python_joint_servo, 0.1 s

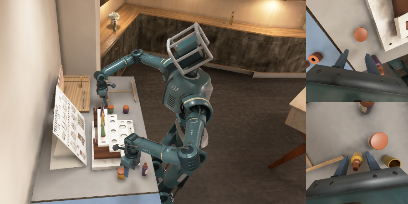R joints 82 53 -102 78 97 -83 -148, 463 -353 19, -24 4 -97, 14 99 0, 50. L joints 98 72 -115 120 83 -74 7, 370 315 63, 0 0 -100, -67 -75 0, 50. Torso joints 438. Base. Camera 526 1268 1188, -19 -79 -58, -98 17 10
right.servo_j([1.427, 0.929, -1.774, 1.365, 1.687, -1.446, -2.587])
right.gripper.move(0.050)
left.servo_j([1.708, 1.248, -2.009, 2.089, 1.455, -1.284, 0.119])
left.gripper.move(0.050)
torso.move(0.438)
base.move(0.000, 0.000, 0.000)

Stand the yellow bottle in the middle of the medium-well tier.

right.gripper.move(0.010)
